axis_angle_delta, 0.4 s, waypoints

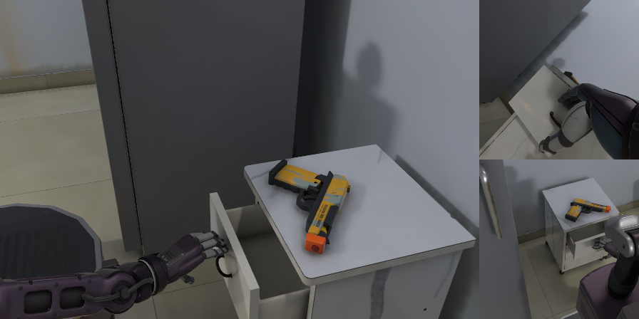R 448 -239 69, 58 28 -76, 69 33 64, 71, tips 13 -3 104, 18 81 105, 3 81 105, -10 79 102, -23 81 89. Camera 321 -865 708, 25 80 -55, 96 -30 1

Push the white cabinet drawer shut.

position: 6.8 -0.1 0.1; rotation: -0.82 0.16 -0.55 0.1; thumb: 0.0 0.0 0.0; index: 0.0 0.0 0.0; middle: 0.0 0.0 0.0; ring: -0.2 0.5 0.0; little: 0.0 0.1 -0.1
